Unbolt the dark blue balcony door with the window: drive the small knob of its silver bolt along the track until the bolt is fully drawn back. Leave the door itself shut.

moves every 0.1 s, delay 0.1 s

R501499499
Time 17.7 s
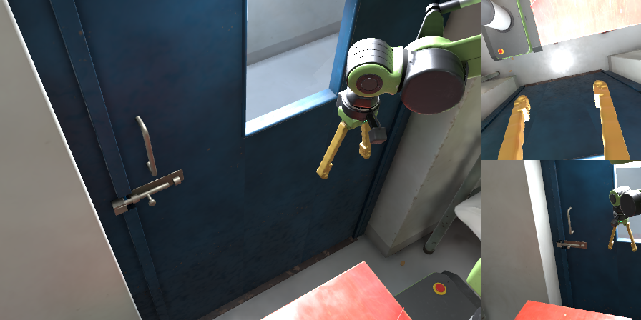C551 R558705406501600500414501450096e686584379

R497502503499500502500
R491508509497499504500
R485514516494499506500
R480518522493499509500
R474522525493498511500
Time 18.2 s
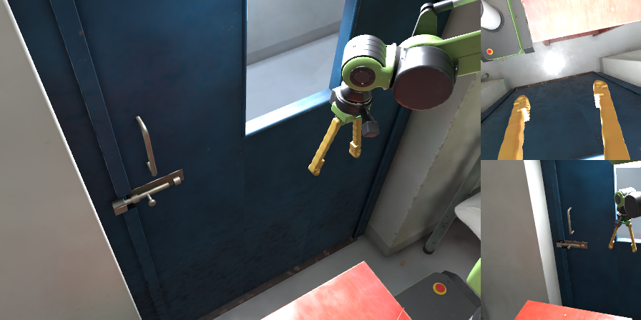C551 R552711413491599491415488449096e680584381

R469526525494498512500
R465529523496498512500
R463529519499499512500
R459528512503499512500
R456525504506500512500
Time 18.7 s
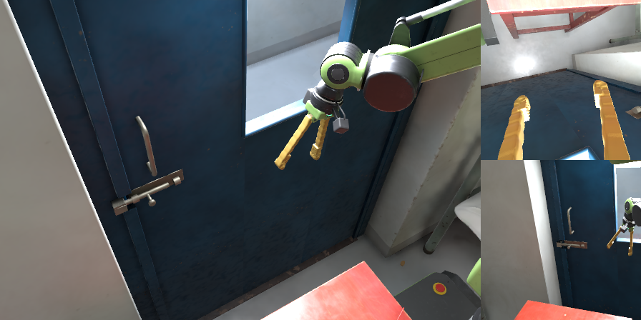C551 R531728424470594485422467447096e660588390

R454522496509501511500
R453519489512502509500
R454515482514502508500
R455511478516503508500
R456507476517503507500
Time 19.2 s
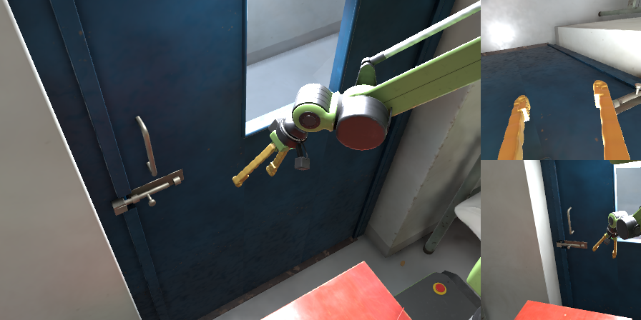C551 R506738418454589507426467442096e642595388

R458504474517504507492
R461502474516504507500
R462500473516504506485
R464498474517504505500
R465497474517505506489
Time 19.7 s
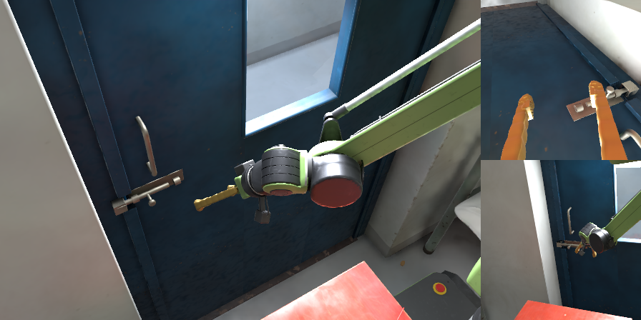C551 R484740405447576537425478438081e625603377

R468497475517505506500
R470496478517505505489
R472495479517505505500
R474494480517505505489
R478494483517506505500
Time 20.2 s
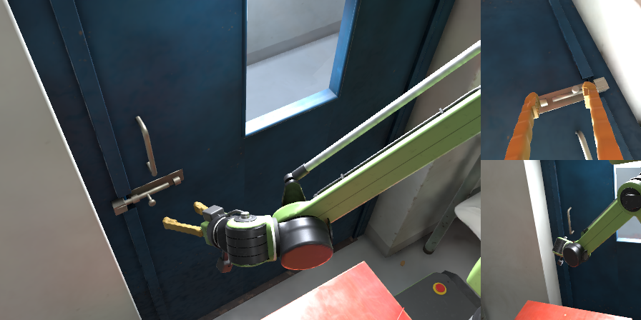C551 R467737393445554564420489441062e609617364

R481495485517506505489
R486496488515506504500
R491496493514505504500
R496497496512504503500
R499498498509504502500
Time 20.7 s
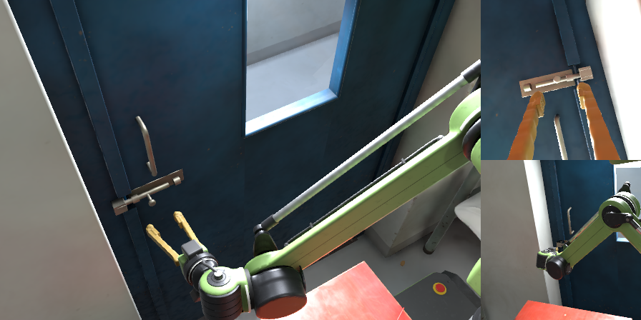C551 R460735388450530581415499447051e597631355

R500498499505503501500
hold
R501499499
hold
hold
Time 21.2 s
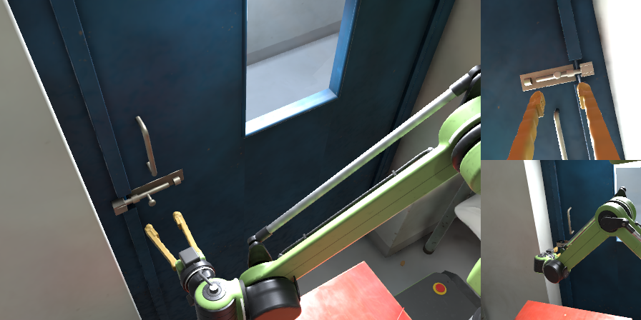C551 R460735388451526583414500450051e596633354

hold
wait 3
R495505511500499500495
R489512524500499500492
R485516532
R484515534501500500490
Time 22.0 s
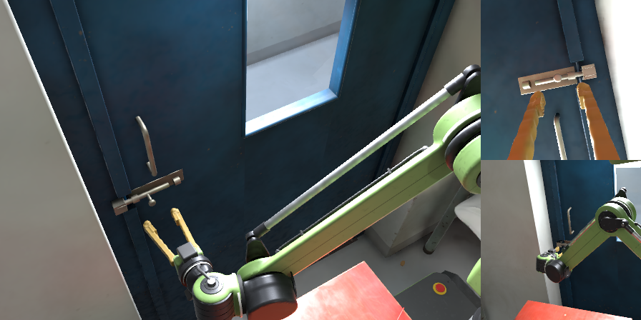C551 R456739396451526583414500449044e592637358

R485512529
R488508522500499500496
R492504514
R495502509
R498500503
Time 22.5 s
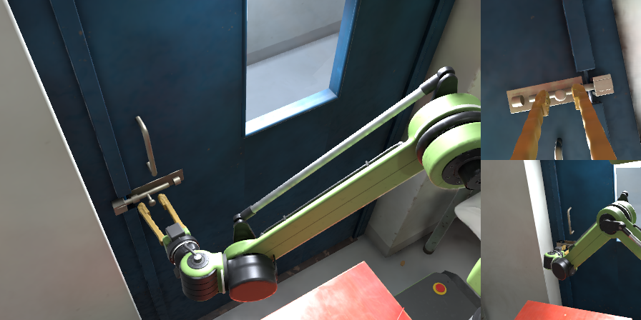C551 R449745409450526583414500449034e587642364

hold
R501499499500500501466
R500500500
hold
hold
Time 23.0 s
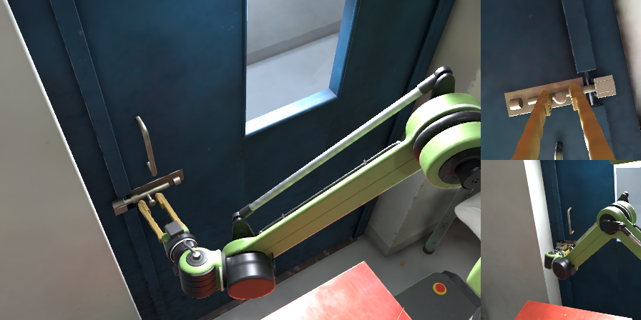C551 R449745409450525583414500449018e587642364

hold
hold
hold
hold
R503499500
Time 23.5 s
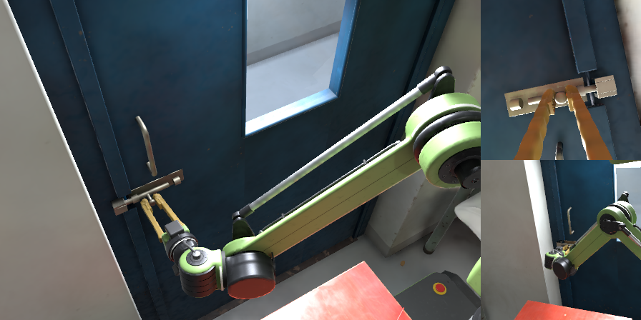C551 R449745409450525583414500449013e587642364

R506499502
R511499505
R515499507
R516499507
R515499507
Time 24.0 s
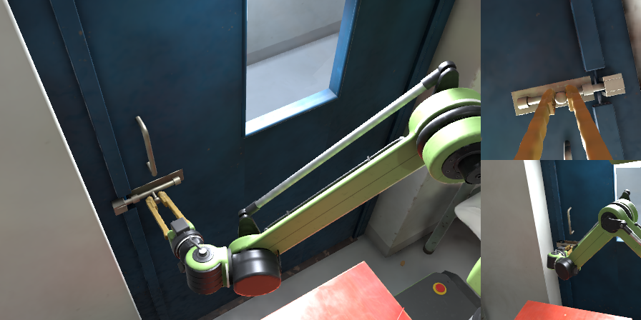C551 R454745412450525583414500448013e589639366

R513499505
R511499504
R509499503
R507499502
hold
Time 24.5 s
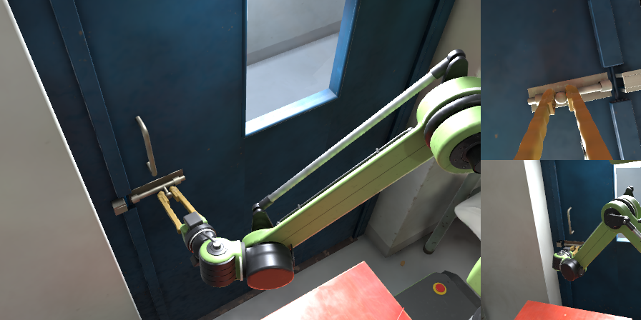C551 R459745415450525583415499448013e591636367

hold
R504499500500501499521
hold
R505499500
hold
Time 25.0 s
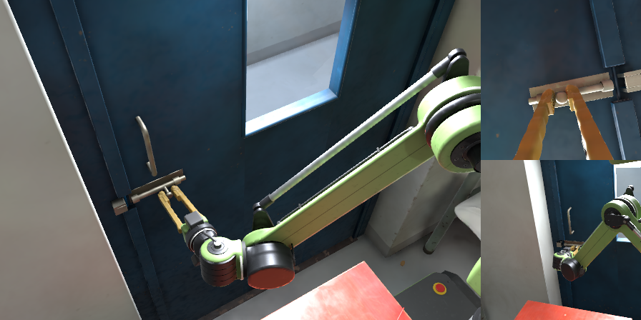C551 R460745416450526583414500449022e591636367

hold
hold
hold
hold
R502498495500500500540
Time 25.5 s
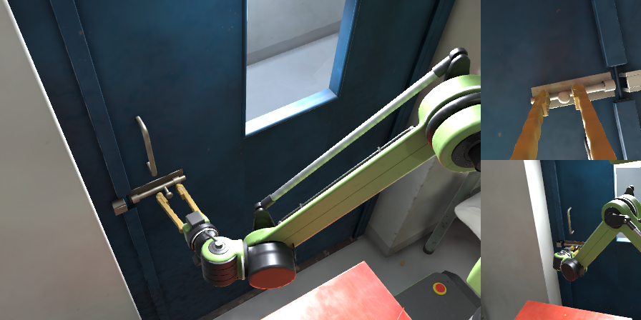C551 R460745415451526583414500449035e591636367

R506496489500500500540
R511493481500500500540
R516491473500500500540
R519490468500500501540
R519489466500500500540
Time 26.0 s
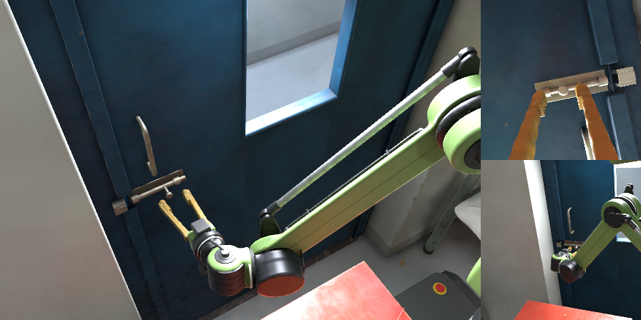C551 R466742406450526583414500448053e596631361

R516490471500501500538
R512493479
R507497488
R504498495
hold
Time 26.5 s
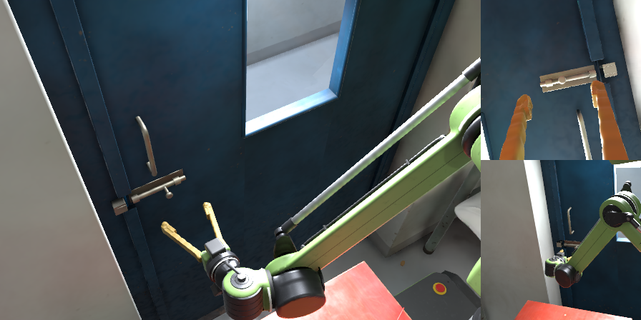C551 R472738395451526583414499449096e599628357

hold
hold
hold
hold
hold
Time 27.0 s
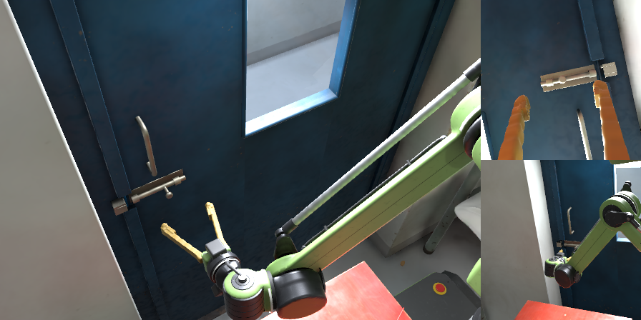C551 R472738395451526583414499449096e599628357

hold
hold
hold
hold
hold
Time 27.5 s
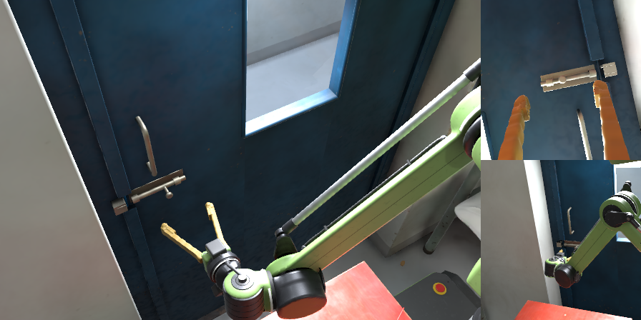C551 R472738395451526583414499449096e599628357

hold
hold
hold
hold
hold
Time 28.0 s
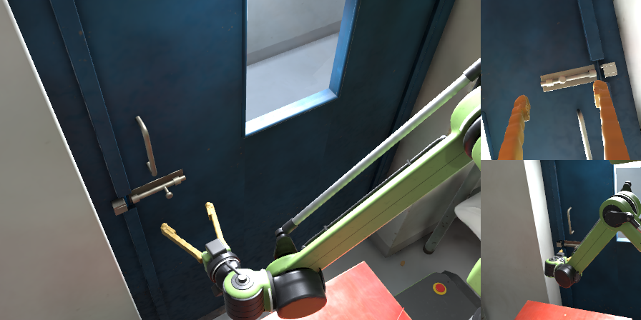C551 R472738395451526583414499449096e599628357

done
